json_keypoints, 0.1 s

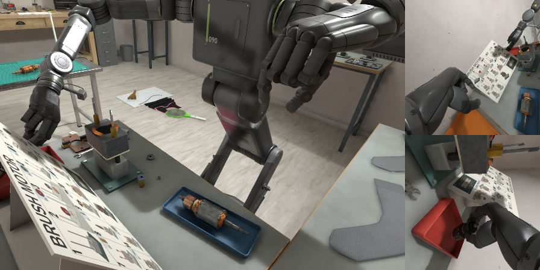R 596 -194 931, 74 -1 -68, 1 100 0, 24, tips 15 27 124, 24 67 125, 7 66 125, -10 43 56, -22 42 51. L 388 358 1178, 25 -18 -95, -78 55 -31, 18, tips 15 -24 125, 15 -70 125, 7 -44 75, -10 -40 66, -21 -39 60. Base. Camera 694 490 1303, -64 -56 -52, -69 72 6
{"right": {"points": [507.2, -192.7, 1012.0, 595.4, -215.6, 930.9, 596.0, -171.9, 931.0], "thumb": [14.6, 27.4, 124.1], "index": [23.8, 66.6, 125.1], "middle": [7.0, 65.8, 124.6], "ring": [-10.4, 43.0, 55.6], "little": [-21.9, 41.8, 50.6]}, "left": {"points": [357.5, 379.5, 1292.0, 373.4, 368.6, 1172.1, 402.7, 348.0, 1183.7], "thumb": [14.8, -23.9, 124.6], "index": [15.2, -69.6, 125.4], "middle": [6.6, -43.5, 74.7], "ring": [-9.8, -40.3, 65.9], "little": [-21.1, -39.2, 59.6]}, "base": [0.0, 0.0, 0.000]}

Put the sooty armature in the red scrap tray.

{"right": {"points": [505.8, -192.4, 986.3, 590.9, -208.4, 901.9, 591.3, -179.5, 901.8], "thumb": [17.1, 53.4, 115.1], "index": [21.9, 52.3, 120.0], "middle": [6.3, 53.6, 120.3], "ring": [-10.6, 43.4, 55.3], "little": [-21.5, 41.7, 50.5]}, "left": {"points": [357.6, 379.5, 1292.1, 373.4, 368.6, 1172.2, 402.7, 348.1, 1183.8], "thumb": [14.8, -23.2, 124.6], "index": [14.8, -69.0, 125.4], "middle": [6.6, -43.4, 74.1], "ring": [-9.9, -40.2, 66.1], "little": [-20.4, -39.2, 58.9]}, "base": [0.1, 0.1, 0.000]}
